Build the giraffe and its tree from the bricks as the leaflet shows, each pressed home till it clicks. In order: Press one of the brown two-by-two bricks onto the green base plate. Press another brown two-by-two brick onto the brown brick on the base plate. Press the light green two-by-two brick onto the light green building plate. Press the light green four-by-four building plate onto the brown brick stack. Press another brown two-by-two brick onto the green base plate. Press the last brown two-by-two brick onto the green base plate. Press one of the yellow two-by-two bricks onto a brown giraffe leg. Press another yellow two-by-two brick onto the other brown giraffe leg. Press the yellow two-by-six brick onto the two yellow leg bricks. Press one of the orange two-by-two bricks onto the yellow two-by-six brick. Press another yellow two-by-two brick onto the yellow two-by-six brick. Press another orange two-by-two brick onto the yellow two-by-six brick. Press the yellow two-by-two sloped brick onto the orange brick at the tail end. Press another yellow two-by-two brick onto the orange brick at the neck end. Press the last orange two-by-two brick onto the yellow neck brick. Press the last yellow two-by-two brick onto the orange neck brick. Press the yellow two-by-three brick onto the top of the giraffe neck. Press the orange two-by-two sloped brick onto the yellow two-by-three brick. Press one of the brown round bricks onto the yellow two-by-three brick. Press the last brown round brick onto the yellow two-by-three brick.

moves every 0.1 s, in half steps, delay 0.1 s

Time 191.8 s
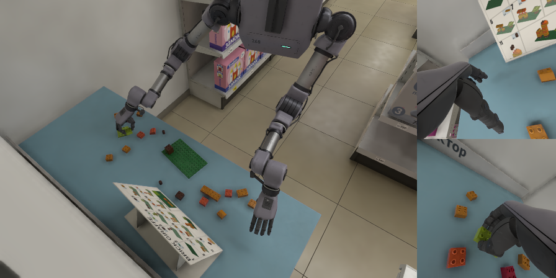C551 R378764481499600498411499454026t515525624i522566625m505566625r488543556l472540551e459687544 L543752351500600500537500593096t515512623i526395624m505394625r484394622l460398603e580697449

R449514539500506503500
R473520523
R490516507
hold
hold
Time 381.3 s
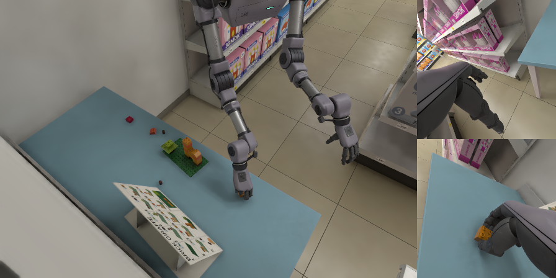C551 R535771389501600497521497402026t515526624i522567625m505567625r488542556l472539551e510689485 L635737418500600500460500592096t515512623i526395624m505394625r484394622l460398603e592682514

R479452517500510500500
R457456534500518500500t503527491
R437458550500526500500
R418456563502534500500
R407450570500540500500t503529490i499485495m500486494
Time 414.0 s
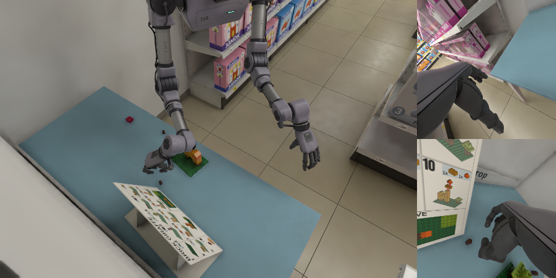C551 R434755404501600501400500508013t516527608i523566609m505544575r489540566l473538559e448691482 L593737412500600500461500592096t515512623i526395624m505394625r484394622l460398603e550682507

R498556498500508500500
R500552500
R500532500500500500500
hold
hold
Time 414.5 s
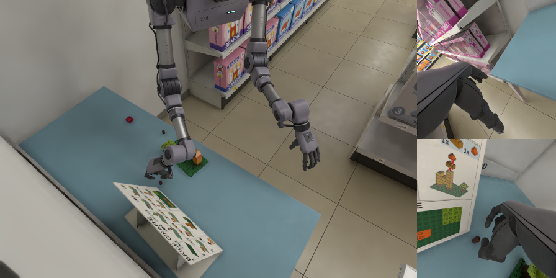C551 R433765404500600501401500512013t516527608i523566609m505544575r489540566l473538559e451690478 L593737412500600500461500592096t515512623i526395624m505394625r484394622l460398603e550682507

hold
R500500502
hold
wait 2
R500516500
R500532502
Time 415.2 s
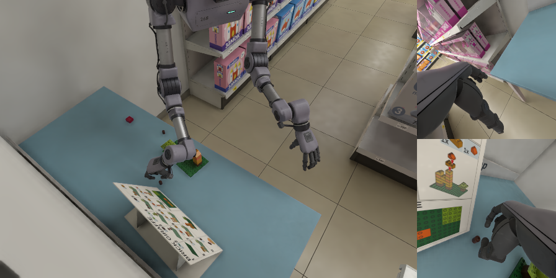C551 R433766404500600501401500512013t516527608i523566609m505544575r489540566l473538559e452690478 L593737412500600500461500592096t515512623i526395624m505394625r484394622l460398603e550682507

R502540502
R502536500
R500522500
hold
hold
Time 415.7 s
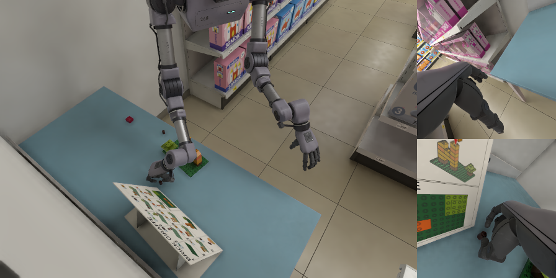C551 R434773405500600501401500512013t516527608i523566609m505544575r489540566l473538559e454689475 L593737412500600500461500592096t515512623i526395624m505394625r484394622l460398603e550682507

hold
Rt500501500i500498500
Rt500505500i500495500
hold
Ri500495500
Rt500502500i500495500
Ri500495500
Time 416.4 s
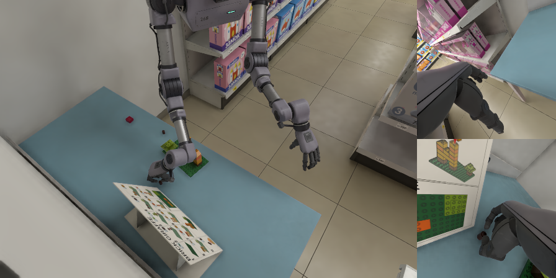C551 R433773405500600501401500512005t516532608i522560609m505544575r489540566l473538559e454689475 L593737412500600500461500592096t515512623i526395624m505394625r484394622l460398603e550682507

Rt500502500i500495500
Rt500503500i500495500
Rt500504500i500495500
Rt500504500i500495500
R500502500t500501499i500499499m500500499
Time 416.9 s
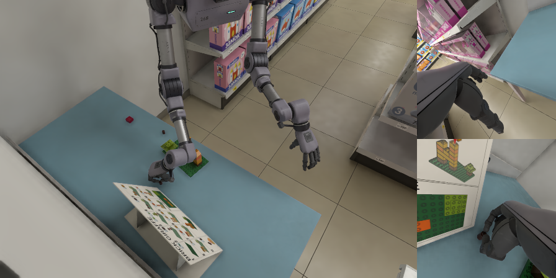C551 R433773405500600500401500512000t515535609i521553610m505544575r489540566l473538559e454689475 L593737412500600500461500592096t515512623i526395624m505394625r484394622l460398603e550682507

Rt501504498i500497497m500500498r500500498l500500499
Rt501504497i500497497m500500497r500500497l500500498
Rt501505498i500495498m500500497r500500497l500500497
Rm500500497r500500497
Rt501506498m500500497r500500497l500500498
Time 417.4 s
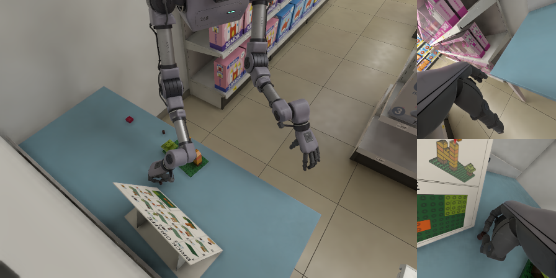C551 R433773405500600500401500512000t515535608i521553609m505544571r489540563l473538557e454689475 L593737412500600500461500592096t515512623i526395624m505394625r484394622l460398603e550682507

Ri499494497m500500497r500500497l500500498
R500498500t501507497m500500497r500500497l500500498
R500488500
R500470500t502508497i500493496m500500497r500501497l500501498
R500444500
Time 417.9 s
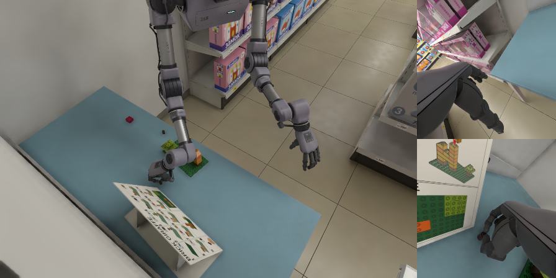C551 R433771405500600501401500512000t515535609i521553610m505544567r489540559l473538554e453689476 L593737412500600500461500592096t515512623i526395624m505394625r484394622l460398603e550682507

R500426500m500500497r500501498l500501498
R500416500
R500418500t502508496m500501498r500501499l500501499
R500434500
R500456500
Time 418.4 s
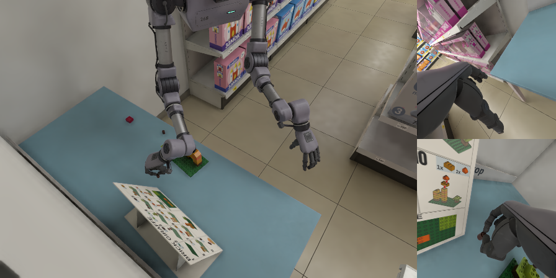C551 R433752405500600500401500512000t515535609i521553610m505544563r488542557l472539552e448691482 L593737412500600500461500592096t515512623i526395624m505394625r484394622l460398603e550682507

R500478500
hold
hold
hold
B498504500
B492514500
